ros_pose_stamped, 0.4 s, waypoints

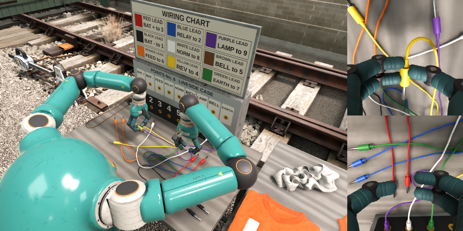R 451 -161 973, 0 -1 -100, 0 100 -1, 21, tips 0 -20 129, 12 19 131, -12 19 131. L 457 126 932, -8 2 -100, 99 -14 -8, 4, tips 0 12 130, 12 -8 130, -12 -11 131. Base. Camera -142 -547 1705, 62 48 -62, 62 -79 1
right_pose: {position: {x: 0.4510, y: -0.1607, z: 0.9733}, orientation: {x: -0.002, y: 1.000, z: -0.005, w: 0.002}}
right_gripper: {position: 0.0213}
right_thumb: {thumb_x: 0.0000, thumb_y: -0.0195, thumb_z: 0.1292}
right_index: {index_x: 0.0115, index_y: 0.0189, index_z: 0.1306}
right_middle: {middle_x: -0.0115, middle_y: 0.0188, middle_z: 0.1308}
left_pose: {position: {x: 0.4568, y: 0.1255, z: 0.9317}, orientation: {x: -0.756, y: -0.653, z: 0.024, w: 0.031}}
left_gripper: {position: 0.0044}
left_thumb: {thumb_x: 0.0000, thumb_y: 0.0117, thumb_z: 0.1295}
left_index: {index_x: 0.0115, index_y: -0.0084, index_z: 0.1304}
left_middle: {middle_x: -0.0115, middle_y: -0.0112, middle_z: 0.1306}
base: {forward: 0.0000, left: 0.0000, turn_left: 0.000}

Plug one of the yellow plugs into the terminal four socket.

right_pose: {position: {x: 0.4513, y: -0.1609, z: 0.9730}, orientation: {x: -0.002, y: 1.000, z: -0.005, w: 0.002}}
right_gripper: {position: 0.0211}
right_thumb: {thumb_x: 0.0000, thumb_y: -0.0199, thumb_z: 0.1303}
right_index: {index_x: 0.0115, index_y: 0.0186, index_z: 0.1306}
right_middle: {middle_x: -0.0115, middle_y: 0.0189, middle_z: 0.1302}
left_pose: {position: {x: 0.5003, y: 0.1125, z: 0.9258}, orientation: {x: -0.544, y: -0.839, z: 0.016, w: 0.016}}
left_gripper: {position: 0.0000}
left_thumb: {thumb_x: 0.0000, thumb_y: -0.0124, thumb_z: 0.1092}
left_index: {index_x: 0.0115, index_y: 0.0110, index_z: 0.1164}
left_middle: {middle_x: -0.0115, middle_y: 0.0098, middle_z: 0.1168}
base: {forward: -0.0007, left: 0.0001, turn_left: 0.000}
